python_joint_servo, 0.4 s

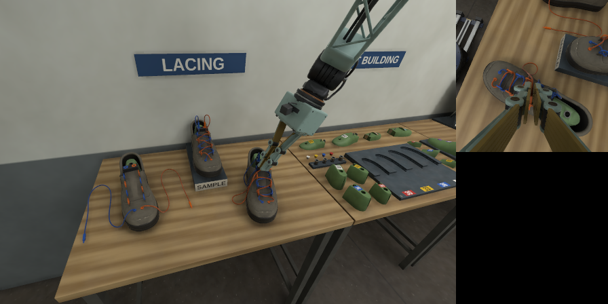R joints 19 43 97 31 51 -139, 810 -123 150, 4 41 -91, 99 12 9, 5. Torso joints 162. Camera 305 176 585, 79 -25 -56, -28 -96 3
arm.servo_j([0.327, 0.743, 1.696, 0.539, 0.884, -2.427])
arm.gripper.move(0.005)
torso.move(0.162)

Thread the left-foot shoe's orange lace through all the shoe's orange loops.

arm.servo_j([0.242, 0.690, 1.774, 0.316, 0.675, -2.216])
arm.gripper.move(0.000)
